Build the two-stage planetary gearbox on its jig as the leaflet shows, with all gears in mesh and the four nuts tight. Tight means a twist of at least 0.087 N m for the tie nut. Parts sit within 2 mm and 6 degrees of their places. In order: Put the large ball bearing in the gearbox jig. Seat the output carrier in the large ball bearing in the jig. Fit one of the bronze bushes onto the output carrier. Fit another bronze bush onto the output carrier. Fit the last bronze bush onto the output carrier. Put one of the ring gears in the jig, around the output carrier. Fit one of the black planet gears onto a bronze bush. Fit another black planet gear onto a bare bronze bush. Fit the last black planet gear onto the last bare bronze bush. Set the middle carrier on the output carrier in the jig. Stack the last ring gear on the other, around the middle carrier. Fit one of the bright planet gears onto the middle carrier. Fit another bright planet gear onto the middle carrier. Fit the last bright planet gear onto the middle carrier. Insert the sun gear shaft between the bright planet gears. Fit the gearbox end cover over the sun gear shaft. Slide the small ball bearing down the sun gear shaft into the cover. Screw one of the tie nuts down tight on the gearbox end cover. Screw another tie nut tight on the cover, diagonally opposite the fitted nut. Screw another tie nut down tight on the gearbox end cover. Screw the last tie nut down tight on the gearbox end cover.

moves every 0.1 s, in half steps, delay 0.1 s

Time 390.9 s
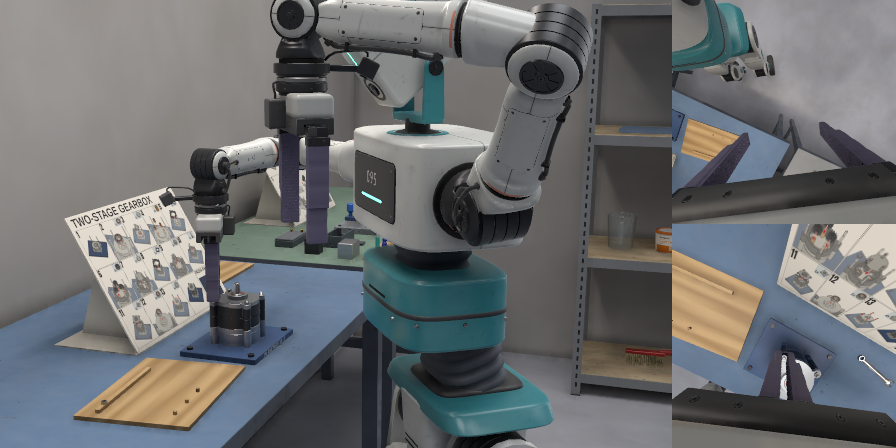C511 R439623675500600500505500600009e477555740 L491558529500600500529500404128e562501507

R499500502502606501500e498494499 Le500502500
R499500502502606501500
R499498502500604500500
R499498502500604500500
R499498502500606500500
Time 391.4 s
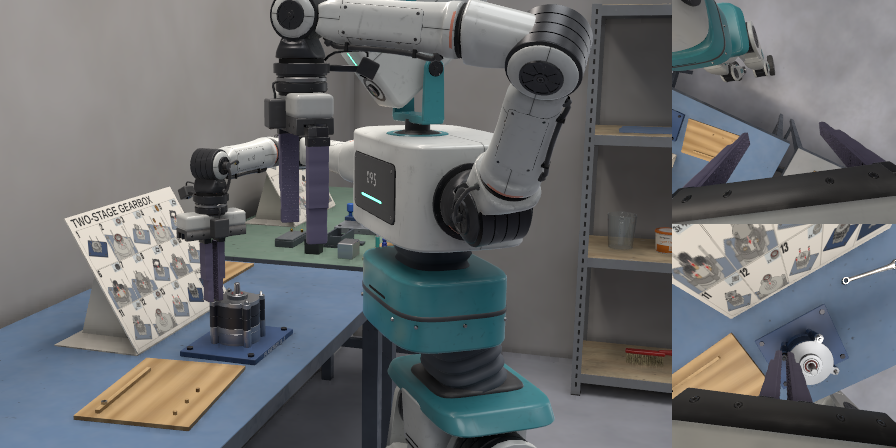C511 R439623675500600499591500541009e477555740 L491558530500600500529500404128e562501507

R499498502500606500500
R499498502500598500510e498494499 Le499500502
R499498502501562498507
hold
R500500500500502500500
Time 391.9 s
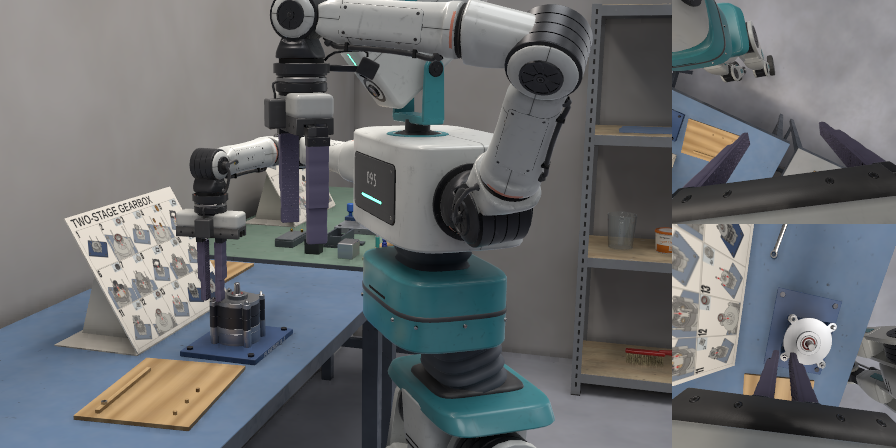C511 R438623676500600500597500474019e477555740 L491558530500600500529500404128e562501507

R501500498502492501500
R501500498500456500500
R500500500500416500500
R499502502500396500500
R500500500500394500500
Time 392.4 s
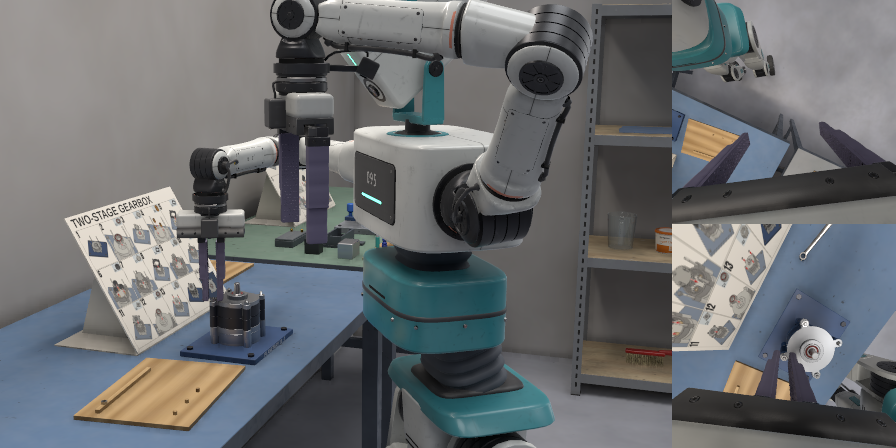C511 R438623676500600500599500517016e477555740 L491558530500600500529500404128e562501507

R500500500500394500500
R500500500500394500500
R500500500500394500500e503494499
R500500500499394502500
R500500500499394502500
